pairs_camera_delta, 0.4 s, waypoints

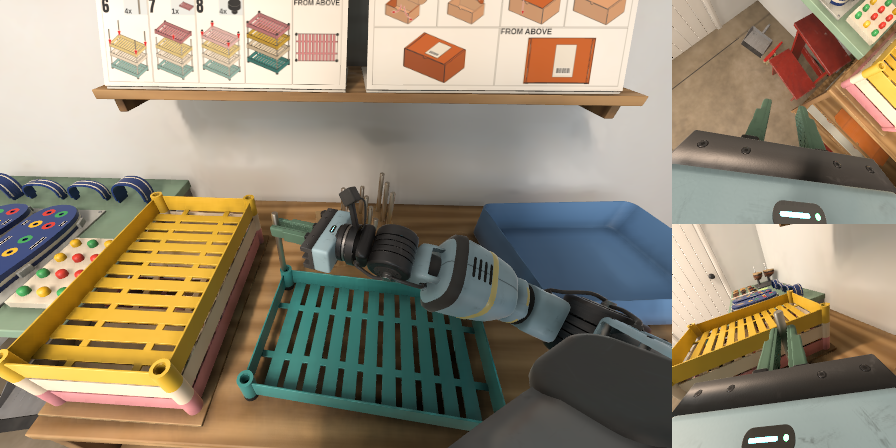R -101 7 513, -92 -19 34, 38 -59 71, 11. L -547 279 106, -32 27 91, 85 -34 40, 35. Base. Head -27 40. Camera 513, 0 -77 -64

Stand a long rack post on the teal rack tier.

R: position x=+0 y=+13 z=+12 rotation rx=-1.3 ry=+1.5 rz=-1.5 grip=-11 | L: position x=+0 y=-1 z=+1 rotation rx=-0.1 ry=+0.0 rz=+0.0 | base forward=+0 left=+0 turn_left=+0.0 | head pan=+0.1 tilt=+0.1
